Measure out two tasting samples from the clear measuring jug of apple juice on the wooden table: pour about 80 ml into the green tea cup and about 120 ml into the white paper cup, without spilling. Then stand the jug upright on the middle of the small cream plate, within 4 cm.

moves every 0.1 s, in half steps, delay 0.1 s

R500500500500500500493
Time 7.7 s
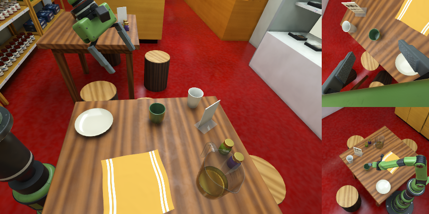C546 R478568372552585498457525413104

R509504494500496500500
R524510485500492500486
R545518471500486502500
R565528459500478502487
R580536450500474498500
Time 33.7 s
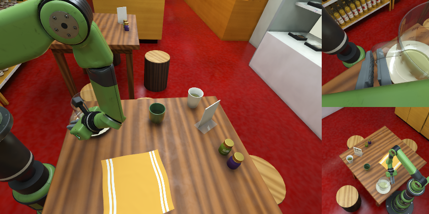C546 R427626346421556525527495596010

hold
hold
hold
hold
R506496499
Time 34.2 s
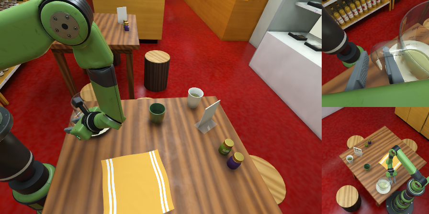C546 R427626346421556525527495596033

R517486495
R537474489
R555460481
R566454471500500500518
R563450459
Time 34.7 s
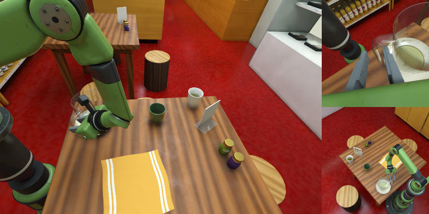C546 R435621344421556525527495596033

R553458457500500500539
R536468463
R521482474
R508492486
hold
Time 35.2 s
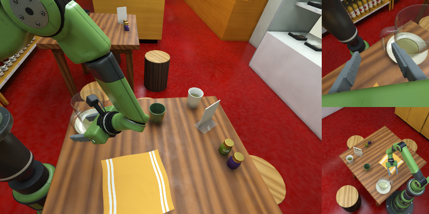C546 R445613335421556526528495596072

hold
R507490493
R515480483500500500532
R529464470
R537454460
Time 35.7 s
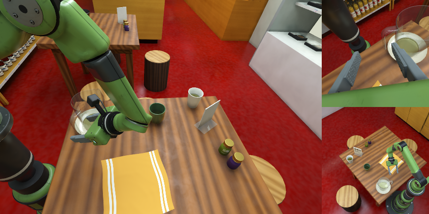C546 R447610333421556525527495596074

R542446455
R540448456
R532458465
R522470475
R512484488
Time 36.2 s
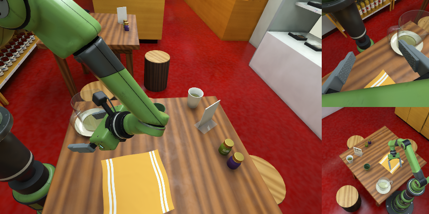C546 R456598323421556525527495596104

hold
hold
hold
R500500500
hold
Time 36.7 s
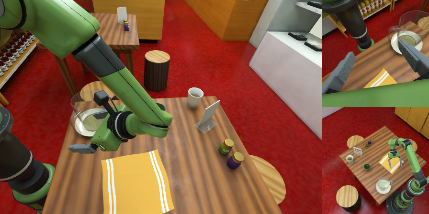C546 R457597322421556525527495596104

hold
hold
hold
hold
hold
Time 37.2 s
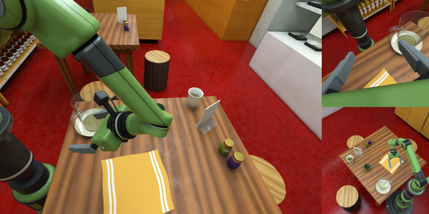C546 R457597322421556525527495596104

hold
hold
hold
hold
hold
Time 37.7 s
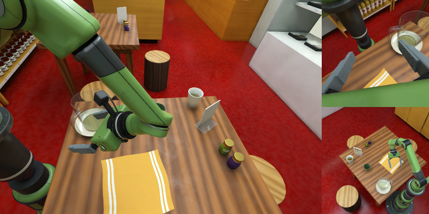C546 R457597322421556525527495596104

hold
hold
hold
hold
hold
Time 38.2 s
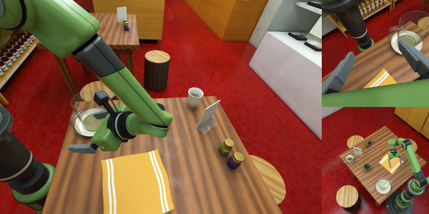C546 R457597322421556525527495596104

done
